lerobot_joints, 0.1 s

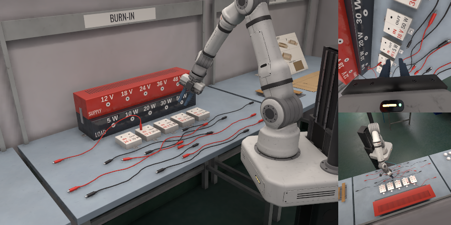R joints 63 20 121 45 29 20, 355 -407 154, 43 -9 -90, -77 48 -42, 23. Torso joints 484. Base. Camera 547 1020 708, -8 -92 -39, -99 10 -4
{"j1.pos": 62.9, "j2.pos": 19.8, "j3.pos": 121.1, "j4.pos": 44.6, "j5.pos": 29.4, "j6.pos": 19.6, "grip.pos": 21, "t1.pos": 483.8, "forward.pos": 0.0, "left.pos": 0.0, "turn_left.pos": 0.0}

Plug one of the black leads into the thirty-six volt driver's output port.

{"j1.pos": 70.0, "j2.pos": 24.0, "j3.pos": 117.3, "j4.pos": 44.9, "j5.pos": 39.8, "j6.pos": 26.0, "grip.pos": 21, "t1.pos": 483.7, "forward.pos": 0.2, "left.pos": 0.0, "turn_left.pos": 0.0}
